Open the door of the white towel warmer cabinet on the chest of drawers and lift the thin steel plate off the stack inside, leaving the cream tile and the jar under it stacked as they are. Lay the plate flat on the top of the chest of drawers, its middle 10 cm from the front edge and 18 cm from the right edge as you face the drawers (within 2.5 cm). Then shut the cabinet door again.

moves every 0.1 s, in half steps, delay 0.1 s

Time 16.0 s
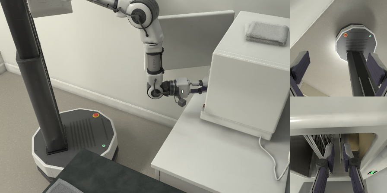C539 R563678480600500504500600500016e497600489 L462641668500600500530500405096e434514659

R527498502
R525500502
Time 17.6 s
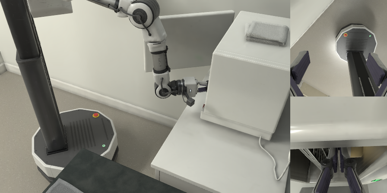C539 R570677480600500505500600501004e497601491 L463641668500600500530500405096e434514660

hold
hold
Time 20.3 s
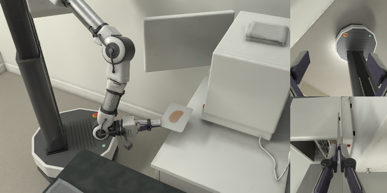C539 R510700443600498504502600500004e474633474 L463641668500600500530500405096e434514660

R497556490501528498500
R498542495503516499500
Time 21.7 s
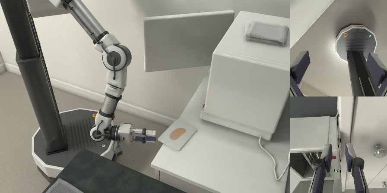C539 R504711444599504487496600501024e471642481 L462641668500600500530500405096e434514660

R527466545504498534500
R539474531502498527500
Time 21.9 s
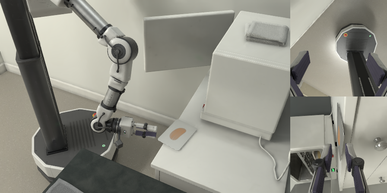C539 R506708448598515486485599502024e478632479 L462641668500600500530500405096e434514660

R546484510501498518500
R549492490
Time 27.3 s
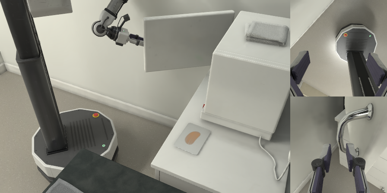C539 R495665555591540514515500401027e485584579 L462641669500600500530500405096e434514659

R522496500501504498500
R532494500501506496500
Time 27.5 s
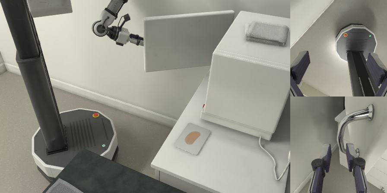C539 R497665555591540513515500401027e485583579 L462641669500600500530500405096e434514659

R532494500500506496500
R524496499499504497500
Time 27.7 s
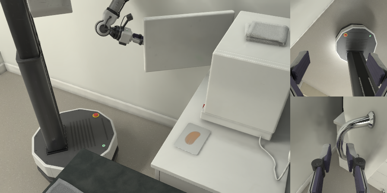C539 R501664555592538511512500401027e486580578 L462641669500600500530500405096e434514659

R512496498501502498500
R501498498
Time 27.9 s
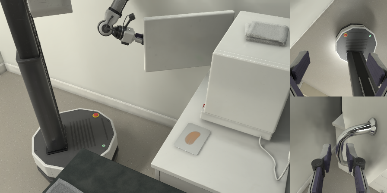C539 R503664555592537510511500401027e486579577 L462641669500600500530500405096e434514659

hold
R496500499500500500473
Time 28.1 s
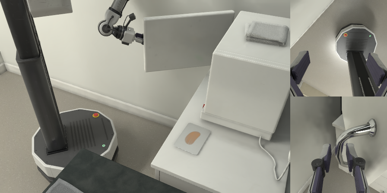C539 R503664555592537510511500401027e486579577 L462641669500600500530500405096e434514659

hold
hold
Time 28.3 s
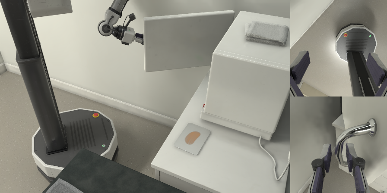C539 R503664555592537510511500401013e486579577 L462641669500600500530500405096e434514659

R498498499
hold
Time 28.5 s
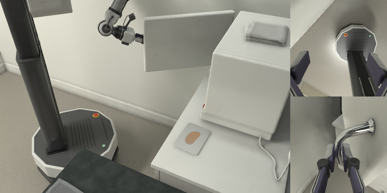C539 R503664555592537510511499401013e486579577 L462641669500600500530500405096e434514659

hold
R501498487502502501500
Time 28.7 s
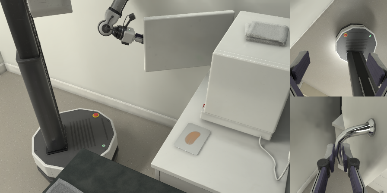C539 R503664555592537510511499401013e486579578 L462641669500600500530500405096e434514659

R503498467503504499500
R508498438503506499500
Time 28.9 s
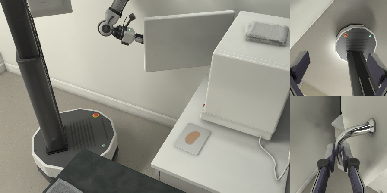C539 R503664554592537509511499401013e486579577 L462641669500600500530500405096e434514659

R514498413504508501500
R520498396504510501500
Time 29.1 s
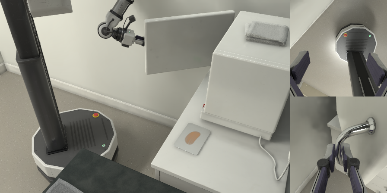C539 R503664547593537508509498400013e492581569 L462641669500600500530500405096e434514659

R528500388504512501500
R533500391504512501500
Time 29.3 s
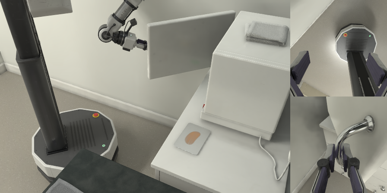C539 R506664537593537505506498400013e500582551 L462641669500600500530500405096e434514660

R538500395504512501500
R544500397502512501500
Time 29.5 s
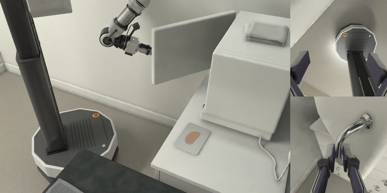C539 R509664526593537501502499400013e504581530 L462641668500600500530500405096e434514660

R549500399502512501500
R557500402504512501500
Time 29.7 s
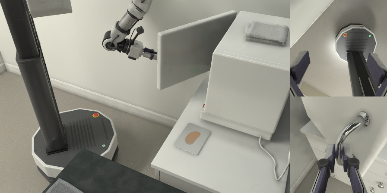C539 R514664516593536498498498400012e504578510 L462641668500600500530500405096e434514660

R561500408504512501500
R566500412503512503500
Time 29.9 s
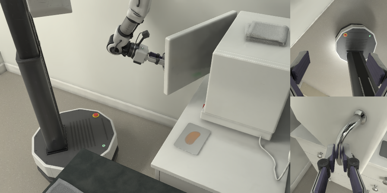C539 R520664506593536494494499400012e499575492 L462641668500600500530500405096e434514660

R570500416503512503500
R573500421504512501500
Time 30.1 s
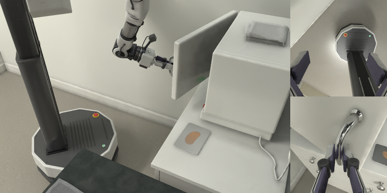C539 R529664495592537490490499401012e491571474 L462641668500600500530500405096e434514660

R571498431502510501500
R562498443502510501500
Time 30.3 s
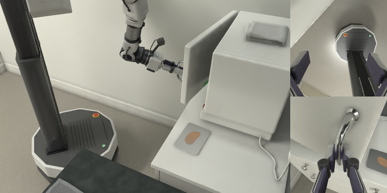C539 R535664489592537488488499401011e489570471 L462641668500600500530500405096e434514660

R550498457502508501500
R535498471502506501500
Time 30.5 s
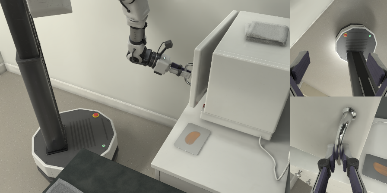C539 R543664483592537485485499401011e486569468 L463641668500600500530500405096e434514660

R528498479502506501500
R519498486
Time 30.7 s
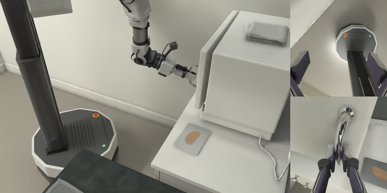C539 R545664481592537485484499401011e486569468 L463641668500600500530500405096e434514659

R507498494
R501498498502502501517
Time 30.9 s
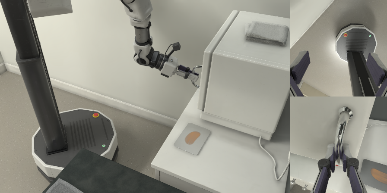C539 R547664480591537483482499402011e487568468 L463641668500600500530500405096e434514659

hold
hold
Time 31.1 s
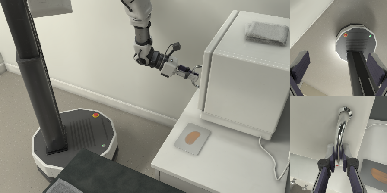C539 R547664480591537483482499402017e487568468 L462641668500600500530500405096e434514659

hold
R487496506
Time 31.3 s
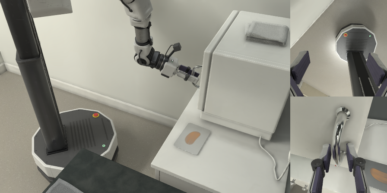C539 R548664479591538483482500402028e486568468 L463641668500600500530500405096e434514659

R470494510
R451492510501500498510
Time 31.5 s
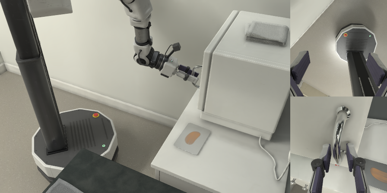C539 R546664480591538483482500402028e486568468 L463641668500600500530500405096e434514659

R431492511
R419492513500500500524
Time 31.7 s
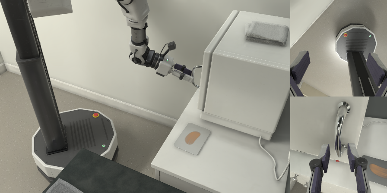C539 R541663481591537483482500402038e485569466 L462641668500600500530500405096e434514660

R417490514
R426490513500500500516
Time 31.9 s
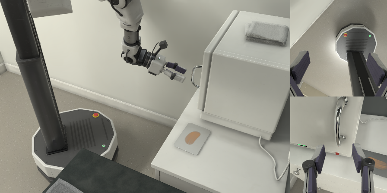C539 R533663482591538483482500402056e481570461 L462641668500600500530500405096e434514660

R442492511
R465494507
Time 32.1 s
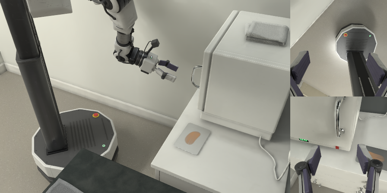C539 R526662483591538483481500402065e478571457 L462641668500600500530500405096e434514660

hold
R495498502
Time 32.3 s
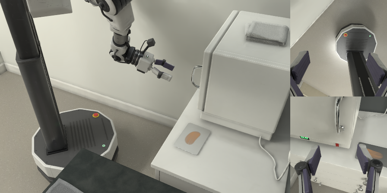C539 R523661484591538483482500402065e476573455 L462641668500600500530500405096e434514660

hold
hold
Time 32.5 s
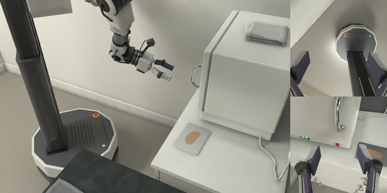C539 R523662484591538483482500402065e476573455 L463641668500600500530500405096e434514660

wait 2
R497496501
R497496503
hold
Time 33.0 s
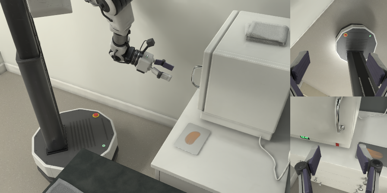C539 R523662484591538483482500402065e476573455 L462641668500600500530500405096e434514660

hold
R496496500
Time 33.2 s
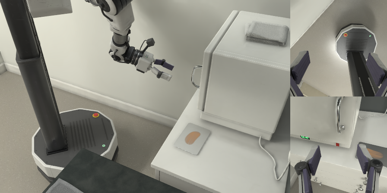C539 R523661484591538483482500402065e476572455 L462641668500600500530500405096e434514660

hold
hold
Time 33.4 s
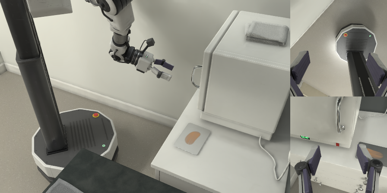C539 R523661484591538483482500402065e476573455 L463641668500600500530500405096e434514660

hold
hold
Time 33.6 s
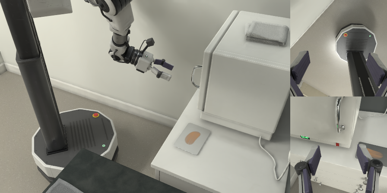C539 R523661484591538483482500402065e476573455 L462641668500600500530500405096e434514660

hold
hold
